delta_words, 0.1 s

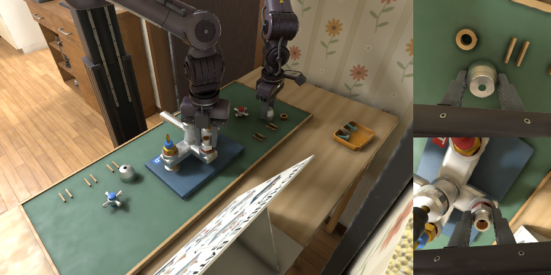R -16 467 516, 0 100 0, 98 0 -18, 29. L 189 543 743, 0 100 0, -58 0 -82, 43. Base. Camera 580, -2 66 75, 100 4 0

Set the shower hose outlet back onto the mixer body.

R left 1 down 2 cw 16 close 29 L right 0 close 10 B500500500
